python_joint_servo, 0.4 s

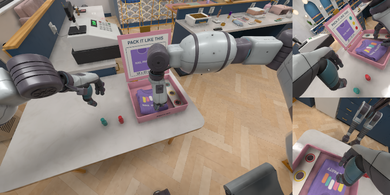R joints 106 57 -93 127 90 -85 -98, 530 -213 132, 45 -9 -89, -86 21 -46, 33, tips 22 32 153, 30 83 155, 6 87 155. L joints 99 54 -78 135 54 -73 54, 570 77 216, 0 0 -100, -88 48 -1, 44, tips 21 -26 153, 30 -90 155, 5 -90 155. Torso joints 467. Base. Head -20 52. Camera 193 -26 620, 58 -21 -79, -34 -94 0
right.servo_j([1.857, 1.002, -1.626, 2.210, 1.572, -1.483, -1.710])
right.gripper.move(0.033)
right.move_thumb(0.022, 0.032, 0.153)
right.move_index(0.030, 0.083, 0.155)
right.move_middle(0.006, 0.087, 0.155)
left.servo_j([1.722, 0.944, -1.357, 2.357, 0.935, -1.269, 0.944])
left.gripper.move(0.044)
left.move_thumb(0.021, -0.026, 0.153)
left.move_index(0.030, -0.090, 0.155)
left.move_middle(0.005, -0.090, 0.155)
torso.move(0.467)
base.move(0.000, 0.000, 0.000)
head.move(-0.349, 0.906)

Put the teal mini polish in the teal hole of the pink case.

right.servo_j([1.867, 1.013, -1.591, 2.152, 1.701, -1.501, -1.654])
right.gripper.move(0.032)
right.move_thumb(0.022, 0.031, 0.153)
right.move_index(0.030, 0.084, 0.154)
right.move_middle(0.006, 0.085, 0.154)
left.gripper.move(0.045)
left.move_thumb(0.021, -0.025, 0.153)
left.move_index(0.030, -0.090, 0.154)
head.move(-0.347, 0.907)
